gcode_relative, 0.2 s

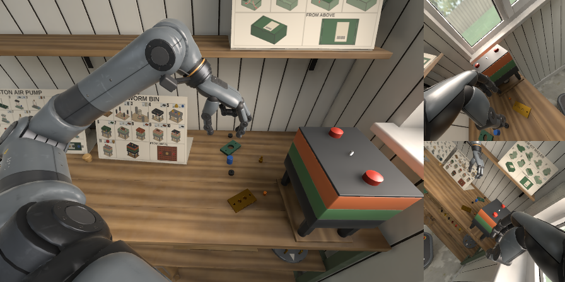R 290 -319 439, 0 1 -100, 77 64 1, 24, tips 16 26 124, 25 67 124, 6 67 125, -13 40 66. L 435 185 344, -1 -2 -100, -48 88 -2, 54, tips 17 -11 123, 27 -82 125, 6 -82 125, -13 -40 67. Base. Head 30 42. Camera 122 42 615, 64 37 -67, 50 -87 0

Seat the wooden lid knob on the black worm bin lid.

T1 G91 G1 X0.0 Y0.0 Z0.0 A0.0 B0.0 C0.0 S24.0
T2 G91 G1 X-8.0 Y39.4 Z-9.0 A0.0 B-0.1 C5.2 S54.7
